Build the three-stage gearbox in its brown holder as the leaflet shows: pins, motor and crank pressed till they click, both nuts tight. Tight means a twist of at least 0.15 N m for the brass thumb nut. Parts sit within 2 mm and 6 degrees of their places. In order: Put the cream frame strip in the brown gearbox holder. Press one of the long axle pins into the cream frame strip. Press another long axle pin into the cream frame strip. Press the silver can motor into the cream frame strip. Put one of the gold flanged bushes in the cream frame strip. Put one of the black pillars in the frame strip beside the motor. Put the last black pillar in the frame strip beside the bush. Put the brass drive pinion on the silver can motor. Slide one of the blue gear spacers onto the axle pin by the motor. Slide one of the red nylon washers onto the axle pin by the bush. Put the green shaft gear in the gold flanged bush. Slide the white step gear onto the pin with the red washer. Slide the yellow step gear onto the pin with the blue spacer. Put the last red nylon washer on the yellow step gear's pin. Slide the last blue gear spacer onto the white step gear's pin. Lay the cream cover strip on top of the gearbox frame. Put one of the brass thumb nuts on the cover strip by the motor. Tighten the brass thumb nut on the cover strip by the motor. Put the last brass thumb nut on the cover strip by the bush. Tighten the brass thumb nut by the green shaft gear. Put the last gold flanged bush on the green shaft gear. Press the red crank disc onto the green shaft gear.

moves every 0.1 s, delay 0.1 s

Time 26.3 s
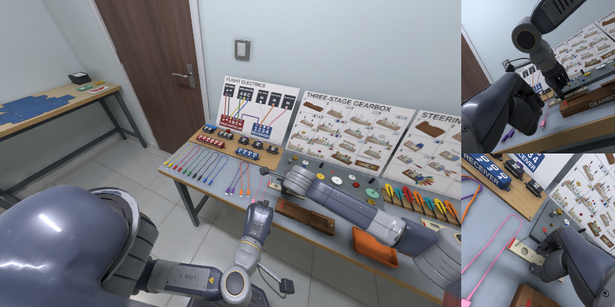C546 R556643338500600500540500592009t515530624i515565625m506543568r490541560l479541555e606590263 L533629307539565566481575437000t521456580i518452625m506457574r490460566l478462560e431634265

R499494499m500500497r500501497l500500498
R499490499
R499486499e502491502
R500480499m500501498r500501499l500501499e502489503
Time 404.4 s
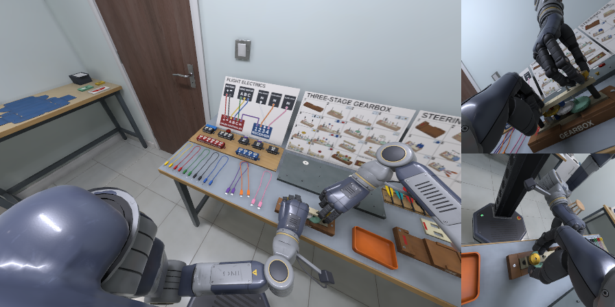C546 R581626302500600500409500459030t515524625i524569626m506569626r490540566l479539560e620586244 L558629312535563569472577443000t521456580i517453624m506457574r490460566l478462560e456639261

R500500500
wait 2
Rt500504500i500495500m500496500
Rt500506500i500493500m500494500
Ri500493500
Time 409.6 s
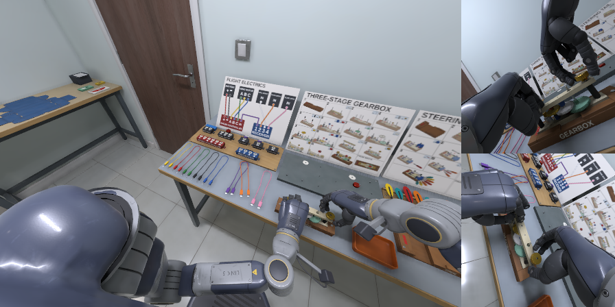C546 R582626302501600499457501590031t515524625i524570625m506570625r490540561l478541555e627577210 L558629313535563569472577443000t521456580i517453624m506457574r490460566l478462560e457639262

R499499501500459501500i500499500l500499502
R499500500500455501500r500500502l500500502
R498500500500451500500r500500502e499505536
R498499500500449500500r500500502
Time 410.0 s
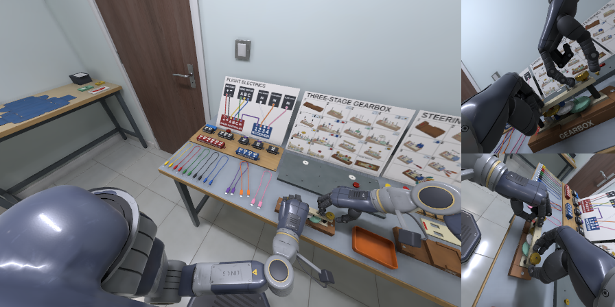C546 R581626302500600500410500544030t515524625i524570625m506570625r490540564l478540559e626580221 L558629313535563569472577443000t521456580i517453624m506457574r490460566l478462560e456639262

R498499501500449500500r500500502e495496547
R498499500500455500500l501499501
R499499500500462500500
R500500500500471500500e493493528
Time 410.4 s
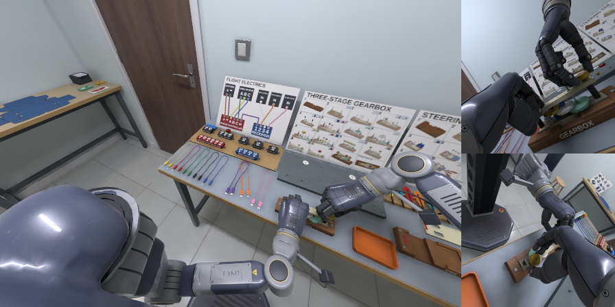C546 R581626302499600500402499478030t515524625i524570625m506570625r490540566l479539560e624579238 L558629312535563569472577443000t521456580i517453624m506457574r490460566l478462560e457639261

R500500500500479499500
R500500500500489499500
hold
hold
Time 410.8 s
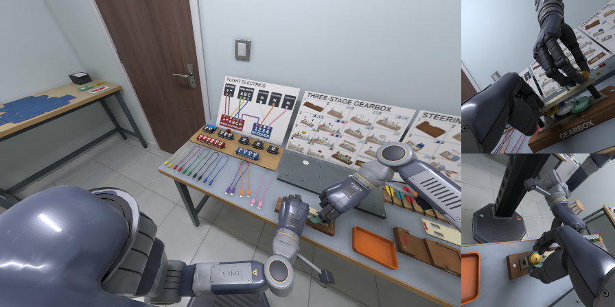C546 R581626302500600500409500459030t515524625i524570625m506570625r490540566l479539560e622577244 L558629312535563569472577443000t521456580i517453624m506457574r490460566l478462560e457639261

hold
Re498508501
Re495519502
Re493524502
Re494519502
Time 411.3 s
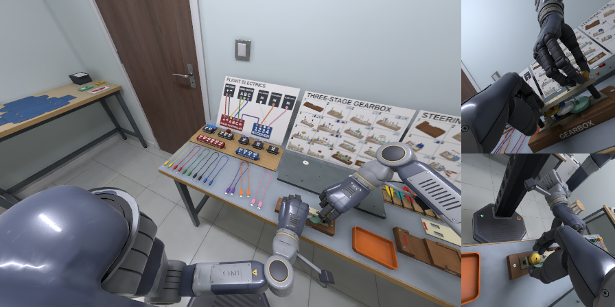C546 R581626302500600500409500459030t515524625i524570625m506570625r490540566l479539560e620584244 L558629312535563569472577443000t521456580i517453624m506457574r490460566l478462560e456639261

hold
hold
hold
Rt500506500i500495500m500495500
